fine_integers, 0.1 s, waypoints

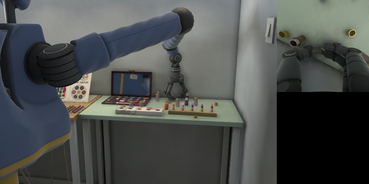R 947 -304 8, 4 -2 -100, -74 67 -4, 5, tips 0 -15 159, 15 10 159, -15 14 161. Base. Camera -599 -966 459, 83 51 -24, 52 -86 -1
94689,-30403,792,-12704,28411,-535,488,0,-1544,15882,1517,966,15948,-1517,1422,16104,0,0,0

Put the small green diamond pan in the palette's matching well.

94064,-29899,823,-12191,28590,-623,0,0,-1229,15708,1517,955,15935,-1517,1103,15962,-1,0,-3
